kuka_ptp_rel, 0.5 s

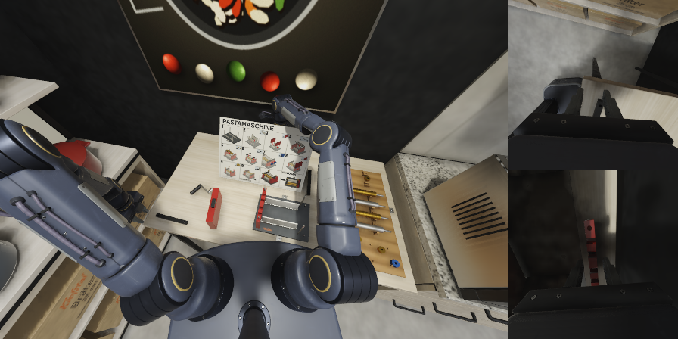R joints 2 72 20 38 -40 77 -58, 676 -160 944, 0 0 -100, 96 -27 0, 36. L joints 19 30 -30 112 1 27 36, 323 452 896, 0 0 -100, 99 -16 0, 36. Torso joints 592. Base. Head -3 55. Camera 46 -3 1595, 57 -3 -82, -6 -100 0

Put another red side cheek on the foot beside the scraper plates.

R: PTP_REL {A1 0.48, A2 0.67, A3 -0.42, A4 1.27, A5 -0.26, A6 -2.26, A7 0.55}
R: GRIP(0.0)
